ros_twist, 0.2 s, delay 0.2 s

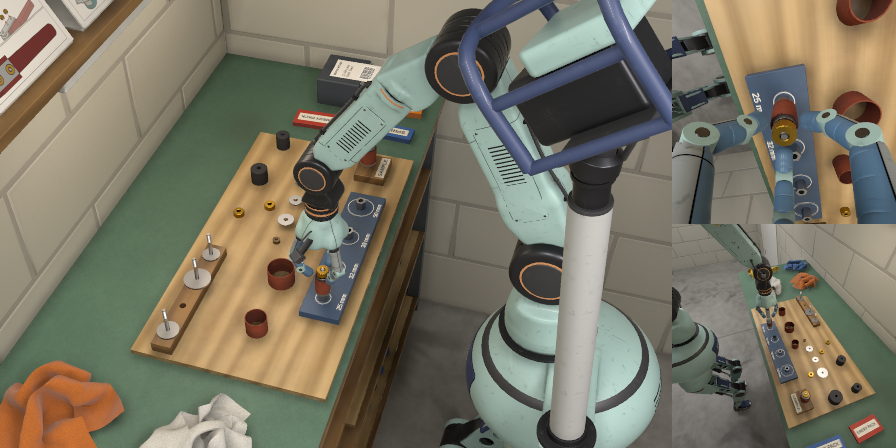R 374 -34 111, 0 0 -100, 75 -66 0, 35, tips 0 -25 147, 22 12 147, -22 13 146. Base. Camera 47 1005 1268, 20 -69 -69, -96 -28 0

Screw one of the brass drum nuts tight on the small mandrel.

twist: {linear: {x: 0.000, y: 0.000, z: 0.000}, angular: {x: 0.02, y: 0.01, z: 2.06}}
gripper: {position: 0.035}
thumb: {thumb_x: 0.000, thumb_y: 0.000, thumb_z: 0.000}
index: {index_x: 0.000, index_y: 0.000, index_z: 0.000}
middle: {middle_x: 0.000, middle_y: 0.000, middle_z: 0.000}
cmd_vel: {linear: {x: 0.000, y: 0.000}, angular: {z: 0.00}}
